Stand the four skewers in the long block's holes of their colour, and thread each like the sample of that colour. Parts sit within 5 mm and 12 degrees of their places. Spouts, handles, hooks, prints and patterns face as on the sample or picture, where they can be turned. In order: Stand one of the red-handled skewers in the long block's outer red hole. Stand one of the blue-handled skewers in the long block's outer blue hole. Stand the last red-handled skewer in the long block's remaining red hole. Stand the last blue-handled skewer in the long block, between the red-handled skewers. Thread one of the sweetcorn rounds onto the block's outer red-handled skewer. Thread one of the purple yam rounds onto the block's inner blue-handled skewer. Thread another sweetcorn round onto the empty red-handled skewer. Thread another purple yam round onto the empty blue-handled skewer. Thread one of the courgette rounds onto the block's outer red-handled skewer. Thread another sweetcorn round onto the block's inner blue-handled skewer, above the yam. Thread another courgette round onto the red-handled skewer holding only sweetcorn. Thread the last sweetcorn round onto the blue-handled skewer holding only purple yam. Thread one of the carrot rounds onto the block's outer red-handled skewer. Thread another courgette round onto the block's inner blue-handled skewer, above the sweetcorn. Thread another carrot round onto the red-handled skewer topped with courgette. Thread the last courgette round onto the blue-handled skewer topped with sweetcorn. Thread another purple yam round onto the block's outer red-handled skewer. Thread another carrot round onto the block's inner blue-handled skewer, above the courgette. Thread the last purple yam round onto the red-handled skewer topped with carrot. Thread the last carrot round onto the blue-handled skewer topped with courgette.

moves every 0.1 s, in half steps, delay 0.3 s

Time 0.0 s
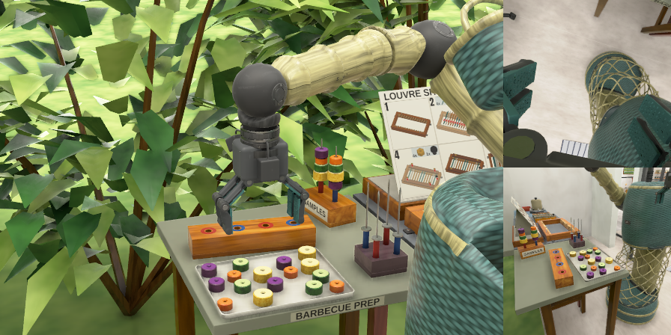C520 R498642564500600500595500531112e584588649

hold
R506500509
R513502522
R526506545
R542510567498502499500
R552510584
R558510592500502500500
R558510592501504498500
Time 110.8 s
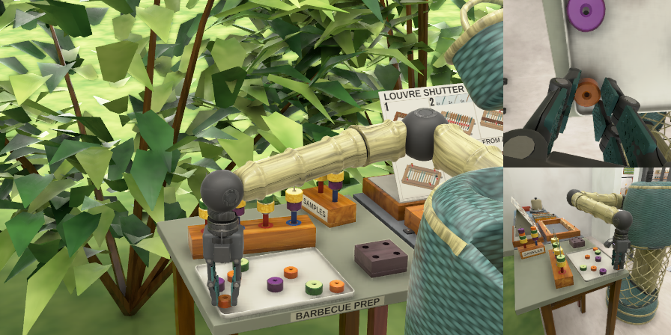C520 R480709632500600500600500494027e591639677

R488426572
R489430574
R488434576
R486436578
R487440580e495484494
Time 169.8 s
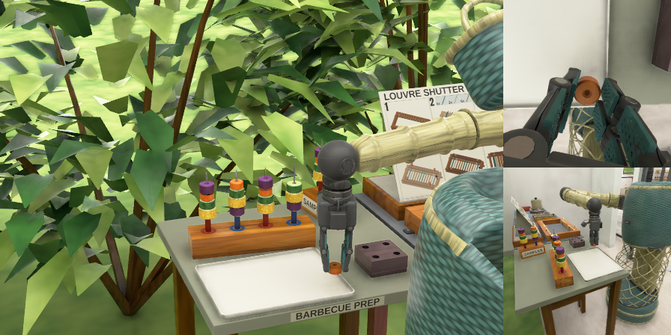C520 R539699654500600499600500498028e654637690

R475430579e489472494
R474432581e484478495
R473436582e478482496
R472438587
R472446587
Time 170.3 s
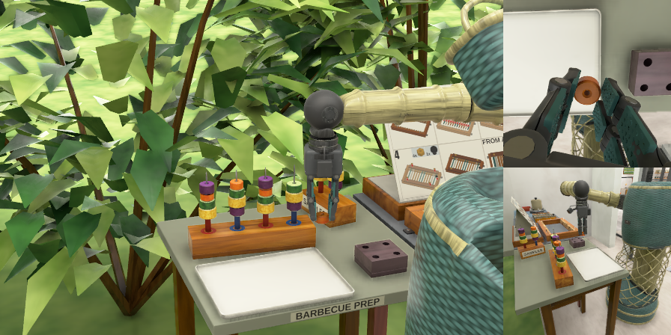C520 R534680673500600499600500498028e653629689

R471450588
R470458593
R472472587
R479490567
R486500545
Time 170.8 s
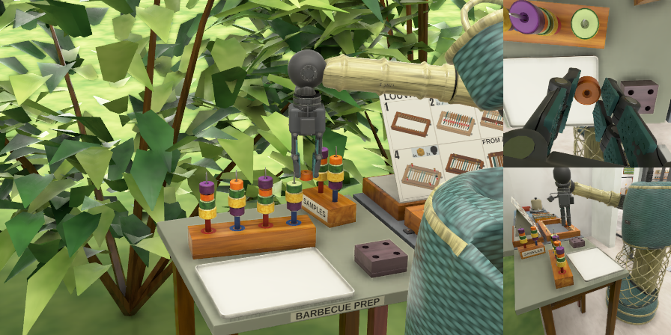C520 R526662699500600499600500498028e643623687

R493502522
hold
hold
hold
R500508497
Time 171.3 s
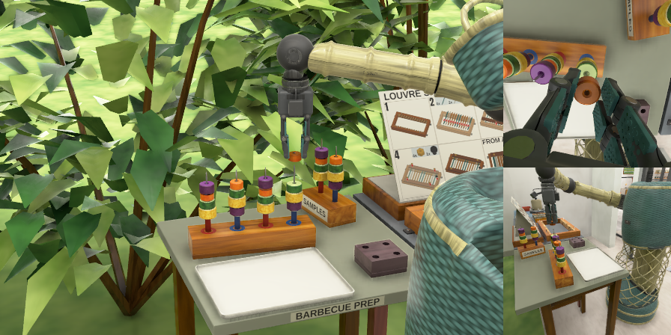C520 R522660712500600499600500498028e637623686

R499516494
R500522497
R498524499
R498534499
R501546498e507528508
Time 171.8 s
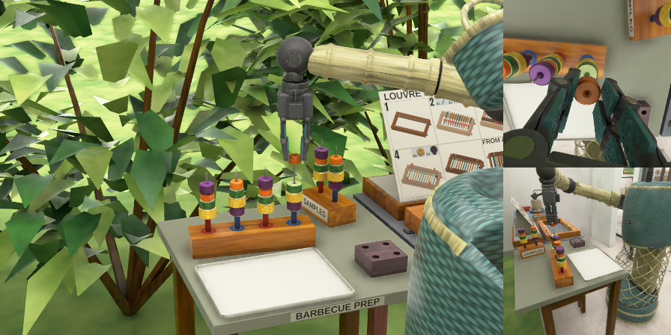C520 R522662712500600500600500498028e638624687

R500564500e508536509
R499568504e507534508
R499558502e505530506
R500546500
hold
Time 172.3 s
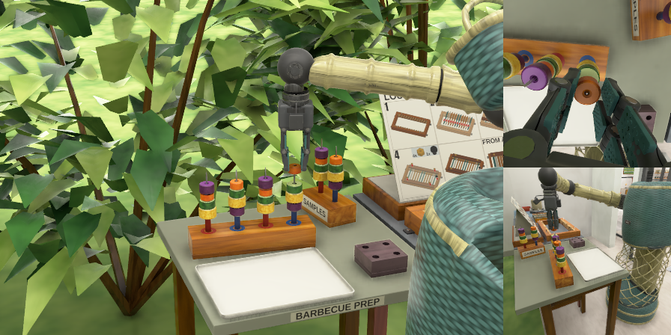C520 R522670712499600500600501498028e639629688

hold
hold
R500512500
R500504503498500499513
R500502503
R500502500
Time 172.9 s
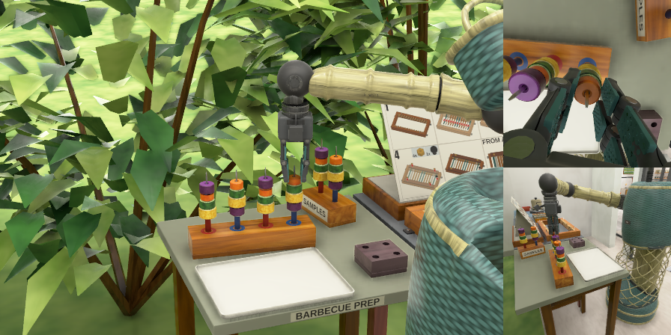C520 R522674711499600500600501498028e639630689

hold
hold
hold
R500490493
R500478483
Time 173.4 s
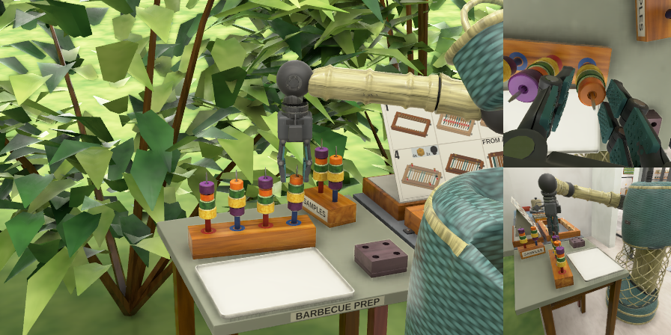C520 R521675712500600499600500498041e639630689

R499458464502500501500
R499446449502500501539
R498440436
R498444430
R498454426
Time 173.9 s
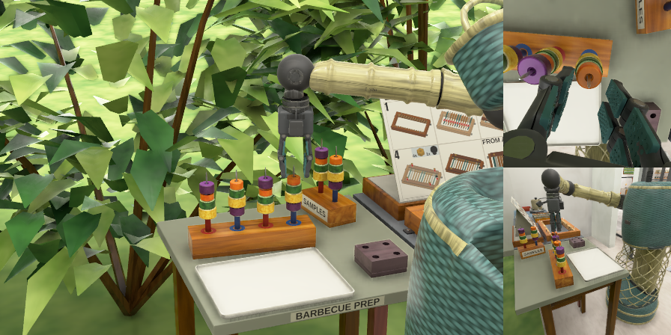C520 R522667705499600500600501498046e640626687

R499468429
R498482446498500499500e494494498
R498494463e496500499
R498500483
hold
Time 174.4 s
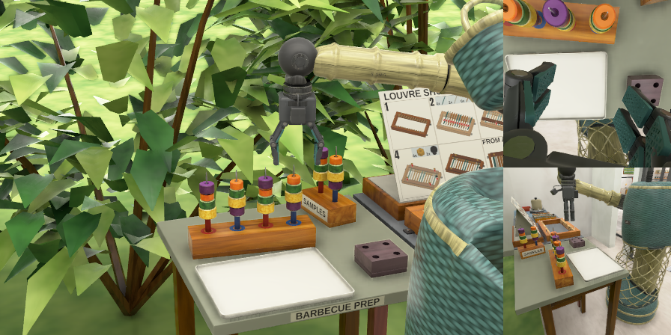C520 R521656686499600501600501498080e640619685

hold
hold
hold
hold
hold
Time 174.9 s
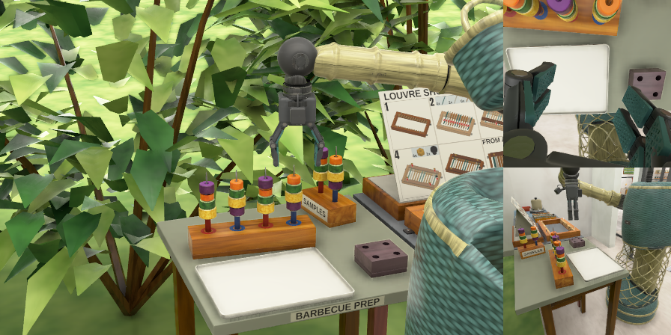C520 R521656684500600500600500498080e640618685

hold
hold
hold
hold
hold
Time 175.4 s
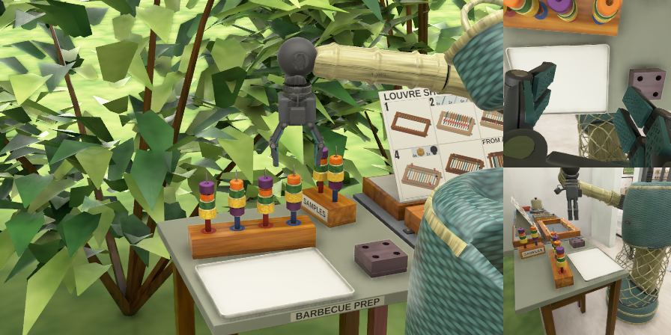C520 R521656684500600500600500498080e640618685

hold
hold
hold
hold
hold
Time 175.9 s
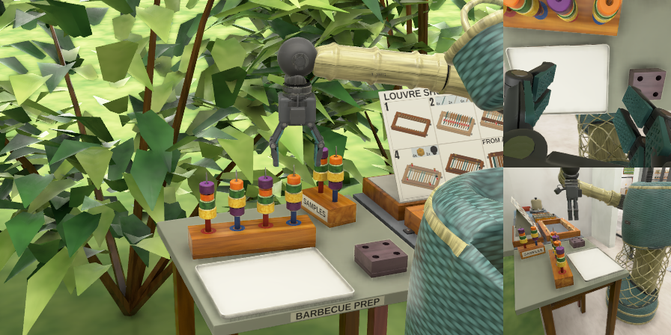C520 R521656684500600500600500498080e640618685

done
